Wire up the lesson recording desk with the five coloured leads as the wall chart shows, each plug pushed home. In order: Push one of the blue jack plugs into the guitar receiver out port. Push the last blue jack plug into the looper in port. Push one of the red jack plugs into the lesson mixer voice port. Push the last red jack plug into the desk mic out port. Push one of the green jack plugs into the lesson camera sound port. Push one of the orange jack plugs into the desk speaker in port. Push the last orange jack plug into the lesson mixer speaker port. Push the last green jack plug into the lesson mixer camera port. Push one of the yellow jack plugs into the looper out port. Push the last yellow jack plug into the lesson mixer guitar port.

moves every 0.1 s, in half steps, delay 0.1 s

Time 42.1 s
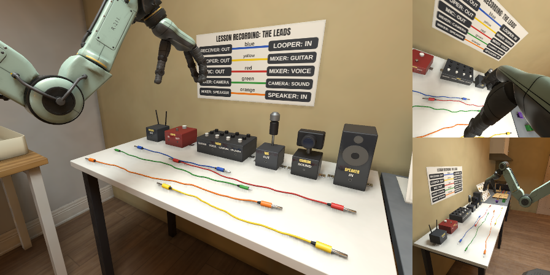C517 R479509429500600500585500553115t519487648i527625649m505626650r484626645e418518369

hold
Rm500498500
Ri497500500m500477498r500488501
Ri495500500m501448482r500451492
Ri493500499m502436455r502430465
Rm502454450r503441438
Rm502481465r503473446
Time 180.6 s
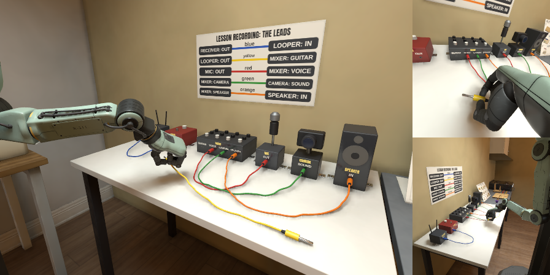C517 R467584434483592536596507527001t523539628i525566630m508553577r486550568e366529377

R489496563500528502500m500501499
R489496563499526504500
R489498565499526504500
R486500567499528504500
R484500568499528504500
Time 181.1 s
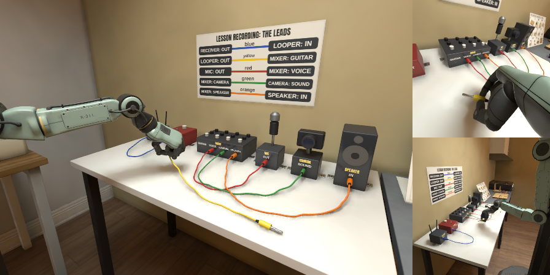C517 R464583450489592538599510504002t523539629i525566630m508554576r486552568e370529374

R483500572499530506500
R482500578501532506500
R480504580501534506500
R478504579499534506500
R478504579499534508500
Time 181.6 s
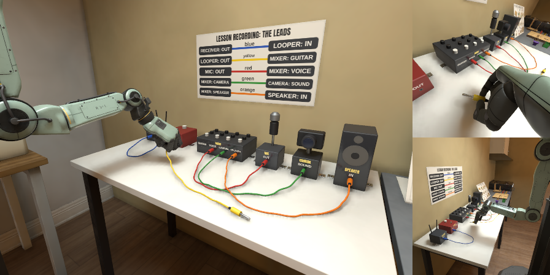C517 R459584473498592539595514471002t523539629i525566630m508554576r486552568e384530386

R479506577501534508500
R477508573501532508500
R480512568501530506500
R488522559501524504500
R496528546499516504500
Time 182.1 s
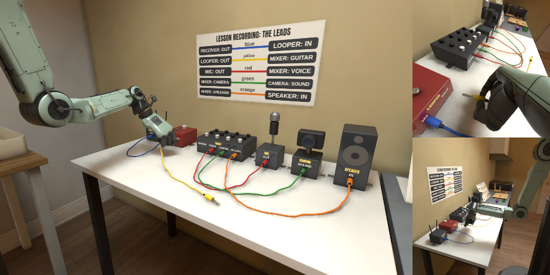C517 R454587494506592539580519443002t523539629i525566630m508554576r486552568e392526407

R501526529499508504500
R504520515
Rt502515492
Rt502513493i502489494
Rt501509496i501493497m500500499r500500499
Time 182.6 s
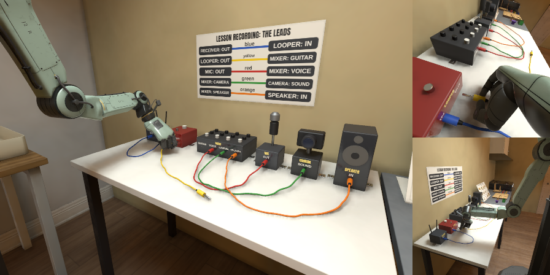C517 R454592499506592539576521439002t523539628i525566630m508554576r486552568e393524413

Rt501507497i501495498
hold
hold
Rm500500501
R500500500
hold
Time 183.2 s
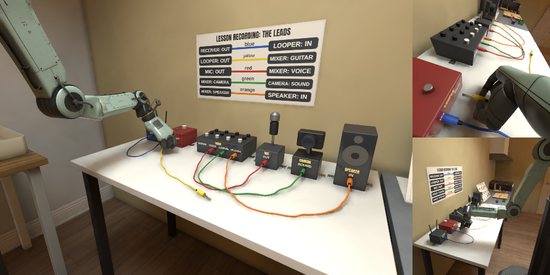C517 R454592499506592539576521439003t523539629i525567631m508554576r486552567e393524413

R500500500500502500500
hold
hold
R504500503500502500500
R507500505500506500500
R509500508498508502500
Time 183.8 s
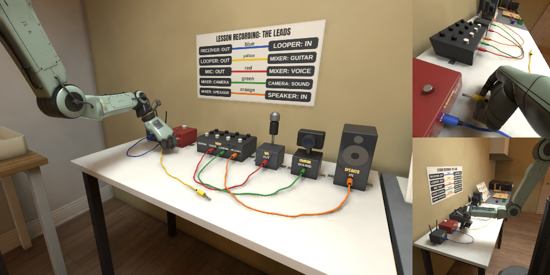C517 R455592500507592539575521437003t523539629i525567631m508554576r486552567e394524415

R508500510498508502500
R510498514500506500500
R510500514
R510500514500502498500
R508500514502504498500
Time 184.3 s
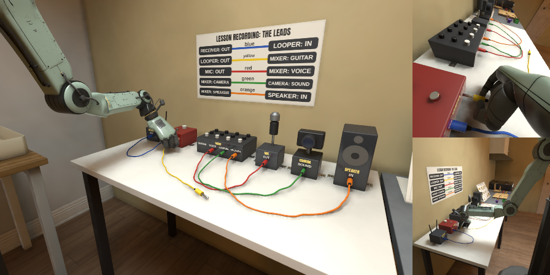C517 R457592503508592538572521433003t523539629i525567631m508554576r486552567e396521420

R506502511502506498500
R506500511500506498500
R506498511500506500500t502508496i501492496r500500501
R508498512500506500500t503510495i502491495
R507500509t504511495i502490495
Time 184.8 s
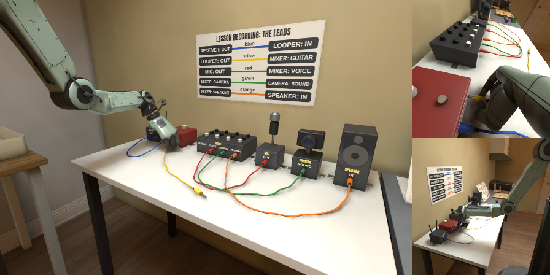C517 R459592505511592538568520430002t521539628i525567631m508554576r486552567e398520424

Rt504513494i502489494
Rt504515493i502488493
Rt504515492i503487493
hold
hold
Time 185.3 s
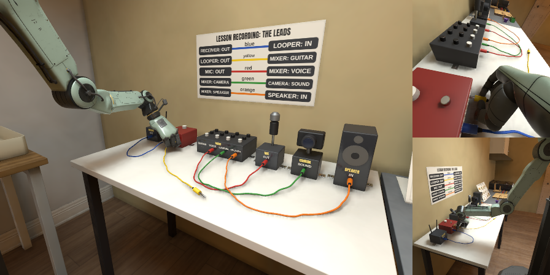C517 R459592506512592538568520429002t522539628i530566631m508554576r486552568e398519425

Ri495487491
hold
Rt503509496i495492495
R498500498t502500500i502498499
R499500496t502499500i505500500
